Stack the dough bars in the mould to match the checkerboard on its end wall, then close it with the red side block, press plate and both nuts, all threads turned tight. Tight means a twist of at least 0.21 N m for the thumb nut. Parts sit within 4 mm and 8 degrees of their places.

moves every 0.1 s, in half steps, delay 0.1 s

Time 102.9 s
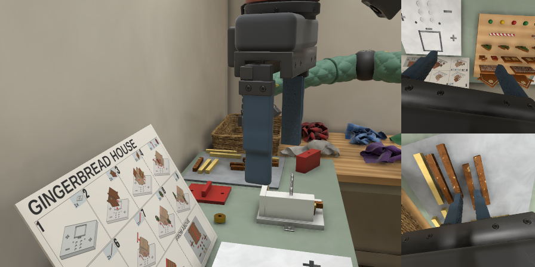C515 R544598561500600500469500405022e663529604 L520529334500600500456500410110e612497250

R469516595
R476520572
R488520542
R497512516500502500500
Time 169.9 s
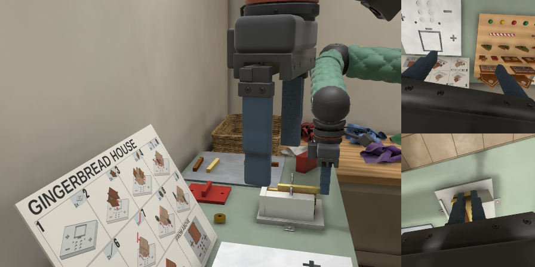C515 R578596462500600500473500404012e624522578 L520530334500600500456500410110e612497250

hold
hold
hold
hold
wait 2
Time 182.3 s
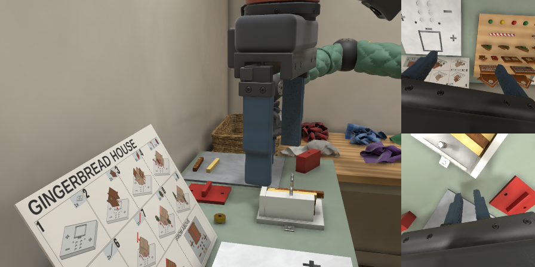C515 R545590502500600500411500454022e636519588 L520529334500600500456500410110e612497250

R440516575500538500500
R440516573501538503500
R438516574501540503500e483512488
R440516573500538500500
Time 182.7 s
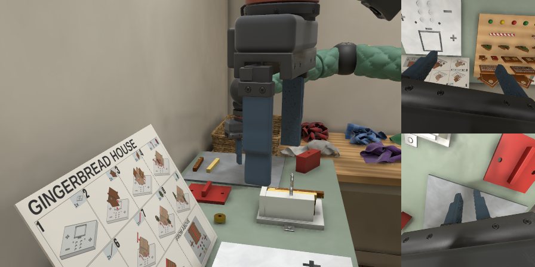C515 R532594517500600500402500481022e636521588 L520529334500600500456500410110e612497250

R440514573500538500500
R440516573501538503500
R437516576501536503500
R437520576499534502500
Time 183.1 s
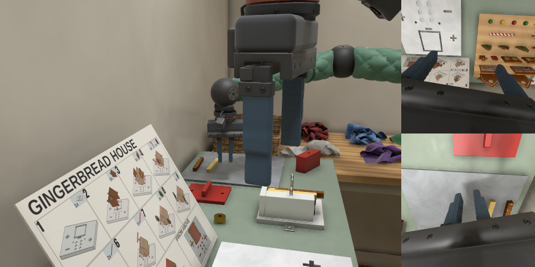C515 R519598532500600500400500507022e633524586 L520529334500600500456500410110e612497250

R444520568500532500500
R458520552502530501500
R475518532501524503500
R494514513501516503500
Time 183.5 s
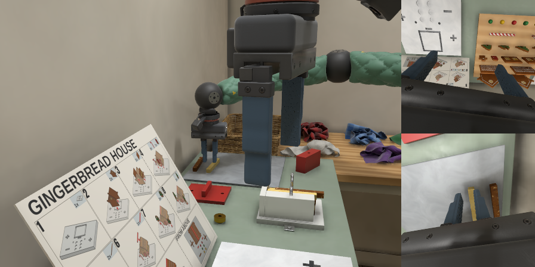C515 R509602544500600500404500528022e629528583 L519530334500600500456500410110e613497250

R501506504
hold
R502496501500500500500
R503496499
R503500499
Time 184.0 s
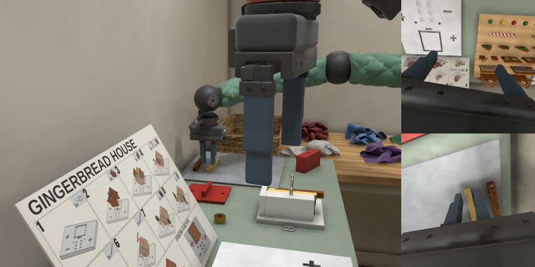C515 R509604544500600500405500532022e629528583 L520529334500600500456500410110e613497250

R504512501500502500500
R506524502e487514489
R506528502500502500500
R504524501
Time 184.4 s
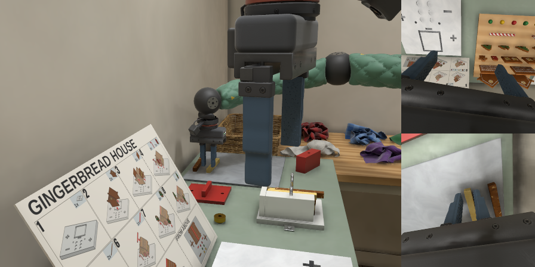C515 R509607544500600500406500533022e629530583 L520529334500600500456500410110e613497250

R502516501
R502506501
hold
R504498501500500500489
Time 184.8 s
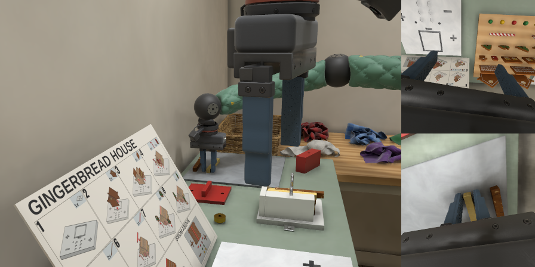C515 R509610544500600500406500533022e628531583 L520529334500600500456500410110e613497250

hold
hold
hold
hold
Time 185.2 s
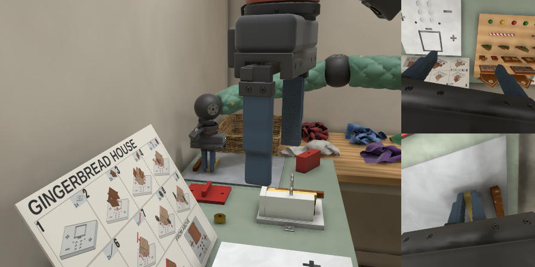C515 R509610544500600500406500533012e628531583 L520529334500600500456500410110e613497250

hold
R503482499499498502500
R505466497499494502500
R517456487500482500500
R533458471500472500500
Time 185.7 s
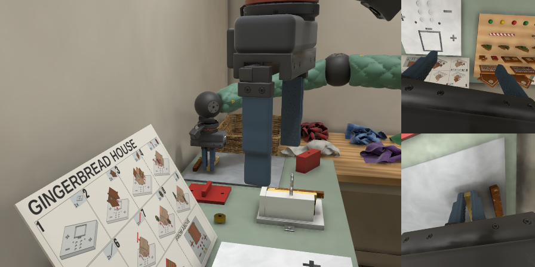C515 R510607544500600500405500530012e629529584 L519529334500600500456500410110e613497250

R552462450500466500500
R569466436500466500500
R576470428500464500500
R576472428498462499500e515484511
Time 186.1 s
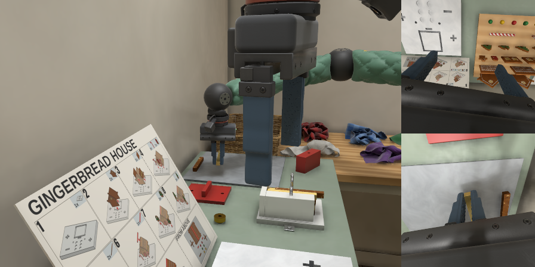C515 R521600533500600500400499507012e635525588 L520529334500600500456500410110e613497250

R574474427498460499500
R572474429500462500500
R574478427501462498500
R574474427499460497500
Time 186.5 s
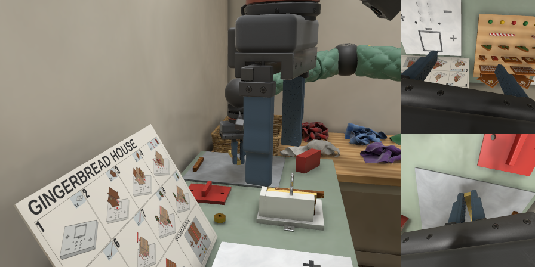C515 R535595518499600500402499479012e639521590 L520530334500600500456500410110e613496250

R574474429498460499500
R575474430500462500500e499486497
R574476429500462500500e494484494
R574476427501462498500
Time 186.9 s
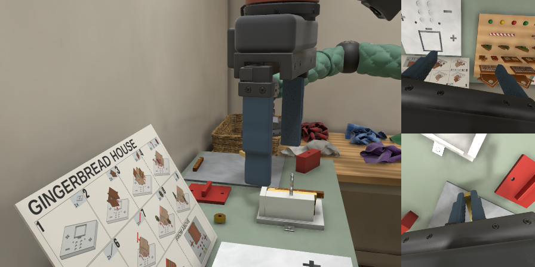C515 R550590503499600500412499453012e640518591 L520529334500600500456500410110e612497250

R574474427499460497500
R574476429498462499500
R574476429500462500500
R574476429500462500500e475486479
